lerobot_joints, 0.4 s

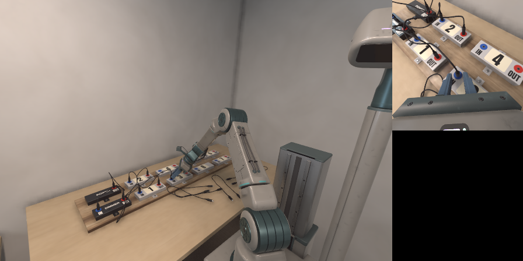R joints 120 45 11 93 50 40 -110, -43 -613 68, 47 -43 -77, -66 -75 1, 26. Torso joints 515. Base. Camera 504 187 646, -63 -72 -30, -76 65 4
{"j1.pos": 119.7, "j2.pos": 44.8, "j3.pos": 11.1, "j4.pos": 92.9, "j5.pos": 49.7, "j6.pos": 39.6, "j7.pos": -109.9, "grip.pos": 24, "t1.pos": 514.8, "forward.pos": 0.0, "left.pos": 0.0, "turn_left.pos": 0.0}

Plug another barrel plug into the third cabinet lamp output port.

{"j1.pos": 113.2, "j2.pos": 40.0, "j3.pos": 2.4, "j4.pos": 89.9, "j5.pos": 37.1, "j6.pos": 47.5, "j7.pos": -99.0, "grip.pos": 24, "t1.pos": 514.7, "forward.pos": 0.1, "left.pos": 0.0, "turn_left.pos": 0.0}
